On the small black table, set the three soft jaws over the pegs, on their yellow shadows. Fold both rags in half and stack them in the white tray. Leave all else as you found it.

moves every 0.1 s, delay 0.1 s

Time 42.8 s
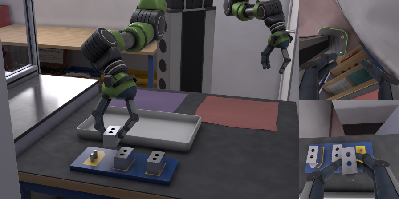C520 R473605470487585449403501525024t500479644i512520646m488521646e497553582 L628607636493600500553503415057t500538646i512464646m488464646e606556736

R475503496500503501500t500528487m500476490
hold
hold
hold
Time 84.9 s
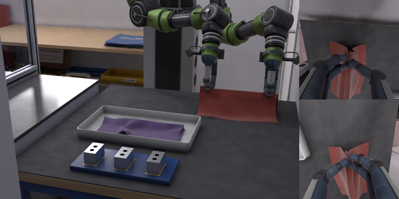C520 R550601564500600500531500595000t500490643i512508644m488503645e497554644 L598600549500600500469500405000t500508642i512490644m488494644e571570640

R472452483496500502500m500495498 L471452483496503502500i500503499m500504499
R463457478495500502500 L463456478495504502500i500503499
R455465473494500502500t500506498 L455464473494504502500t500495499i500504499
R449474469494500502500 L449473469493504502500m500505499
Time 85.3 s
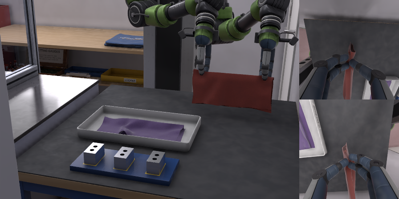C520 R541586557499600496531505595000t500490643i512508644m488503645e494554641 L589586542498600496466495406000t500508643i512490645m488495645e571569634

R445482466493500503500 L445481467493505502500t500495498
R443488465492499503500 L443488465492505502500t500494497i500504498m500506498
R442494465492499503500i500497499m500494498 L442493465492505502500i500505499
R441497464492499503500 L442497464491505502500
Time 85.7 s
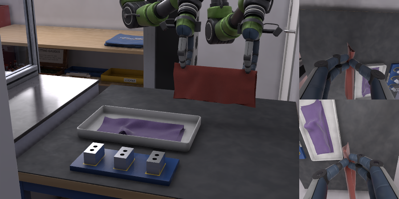C520 R526580547497599489530511595000t500491643i512508644m488503645e489555639 L574580533497599489461489408000t500508643i512491645m488495645e569568629

R441499464492500503500 L441499464491505502500
R440499463491500503500 L441499464491505502500m500506498
R441500464491500502500 L441500464491505502500i500504498
R442501465492500502500 L442501465491505501500
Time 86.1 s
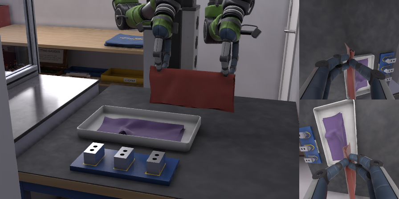C520 R504579533493598479529522593000t500490643i512507644m488503645e480556637 L552579519494598480456479413000t500508643i512492645m488495645e564566622

R444503466492499502500 L444503466491505501500
R448505469493499502500 L448505468492504501500
R451506470493499502500 L451507470492504501500
R452507471493500502500 L452508471492504501500
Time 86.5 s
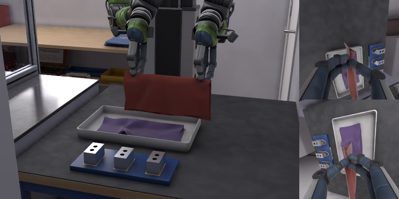C520 R486581521492595472527530591000t500490643i512507644m488503645e473556634 L534580507491595471452471417000t500509643i512492645m488496645e559564616

R453507472493500502500 L453508472492504501500
R457507474493500502500 L457508474493503501500
R464506478494500502500 L464507478494502500500
R473505484 L473505485496502500500
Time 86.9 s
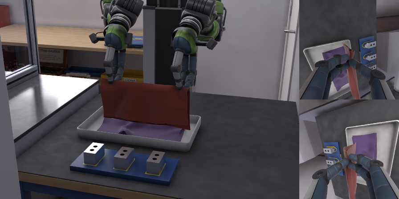C520 R471583512490593465527537589000t500490643i512507644m488503645e468554631 L519583498489593465449464422000t500509643i512492645m488496645e555561611

R482503491497500501500 L482503491497502500500
L491501496
hold
R499499501
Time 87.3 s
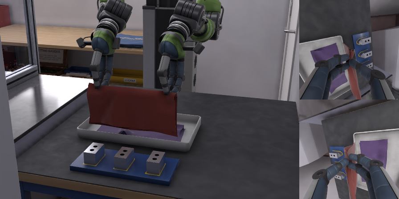C520 R466585508489592462526540588000t500490643i512507644m488503645e466554630 L513584494489592462447462424000t500508643i512492645m488496645e553560610

hold
hold
hold
hold
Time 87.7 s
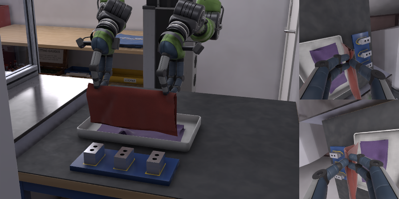C520 R466585508489592462526540588000t500490643i512507644m488503645e466554630 L513584494489592462447462424000t500508643i512492645m488496645e553560609

hold
hold
hold
hold
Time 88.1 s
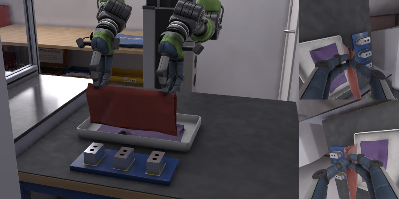C520 R466585508489592462526540588000t500490643i512507644m488503645e466554630 L513584494489592462447462424000t500508643i512492645m488496645e553560610

hold
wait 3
R500500502 L501500504499499500500
R501501503 L503502507499499501500
R502506505 L504507512500498501500
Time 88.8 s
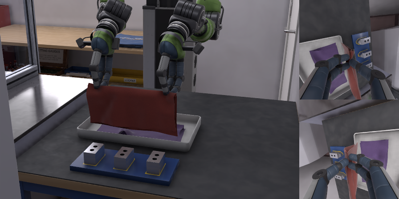C520 R466585508489592462526540588000t500490643i512507644m488503645e466554630 L514584494489592461448461424000t500508643i512492645m488496645e553560610

R503510507500501500500 L505512514500498501500
R502516508 L505518514
R502520508 L504521512500499500500
R502524510501500500500 L503524512501499500500
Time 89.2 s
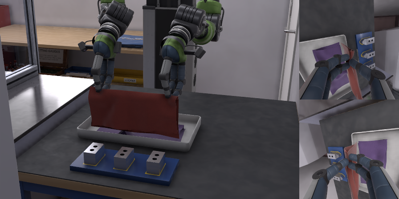C520 R467589510488592462527540588000t500490643i512507644m488503645e467555632 L515590498488592461450461423000t500509643i512492645m488496645e554563615

R503525513 L503524513502499500500
R504526518502500499500 L504526516503500499500
R506526522503500499500 L506525518503500499500
R507526525504500498500i500497499 L507526521503500499500
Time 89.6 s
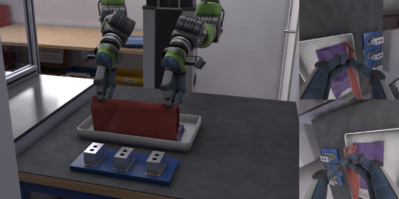C520 R468598515489593464527538589000t500490643i512507644m488503645e467558636 L516598503489593464450464421000t500509643i512492645m488496645e556565619

R507527526504500499500 L507527522504500499500
R507526525504500499500 L506526522504500499500
R507526524504500499500 L506525521504500498500
R506522522504500499500t500507497 L505523519504500498500
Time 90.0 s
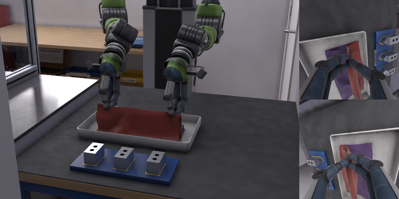C520 R471607523490594468527533590000t500490643i512507644m488503645e467561642 L519607510490594468450468420000t500509643i512492645m488496645e557567625

R505521521504500499500 L505520517504500499500
R505517519504500498500 L504517515504500499500
R505515518504500498500 L504515514504500499500
R504511514 L503511512
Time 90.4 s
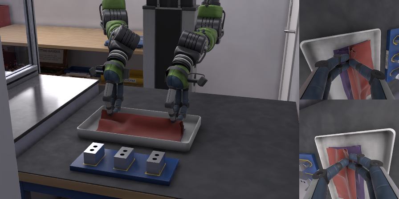C520 R472613528492596472528529591000t500491643i512507644m488503645e467563645 L520613514491596472449471419000t500509643i512492645m488496645e558568627

R503507510502500500500 L502507508502500499500
R501504506 L501503505
R500501504501500500500
hold
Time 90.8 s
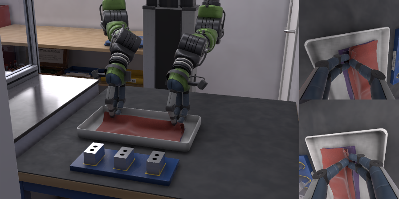C520 R473615531492596474528527592000t500491643i512507644m488503645e467564647 L521616517492596474449474418000t500508643i512492645m488496645e559568629

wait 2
Rt500505498i500498499m500496498 Lt500495498i500503499m500504498
Rt500499500i500503501m500503500 Lt500501500i500498500m500497500
Rt500493502i500509502m500512501 Lt500508502i500492501m500489501
Rt500490502i500510502m500515501 Lt500510502i500490501m500487501
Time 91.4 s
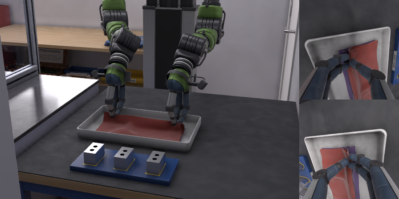C520 R473615532492596475528527592001t500489644i512510645m488506645e467564647 L521616517492596474449474418001t500510643i512490645m488493645e559568629

Lt500510502i500492501m500488501
Lt500505501i500495501
Li500498501m500497501
hold
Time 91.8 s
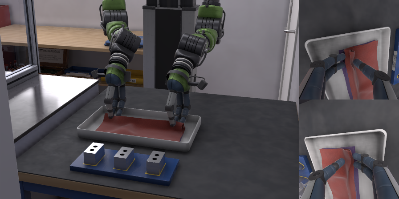C520 R473615531492596475528527592020t500481645i512517646m488518646e467564647 L521616517492596474449474418020t500519645i512482647m488481647e559568629

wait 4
R500499501501500500500 L500499501501500500500
R500498502502500499500 L500498502502500499500
R500494503505501498500 L501494503505500498500
R500489505509501497500 L501489505509500497500
R502483509512501497500t500491500i500509500m500509500 L502482509512501496500t500508500i500492500m500492500
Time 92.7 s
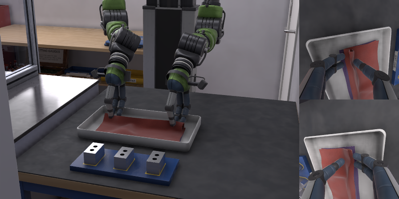C520 R473615532493597478529523593020t500481645i512517646m488518646e467563646 L521615517494597477449477417020t500519645i512482647m488481647e558568627

R504477515512500496500t500490500i500511500m500510500 L504477515512501497500t500510500i500490500m500491500
R508474524509500497500 L507474525509500497500
R511472536506500498500i500505500 L511472536506500498500
R515472548t500499500 L514471548
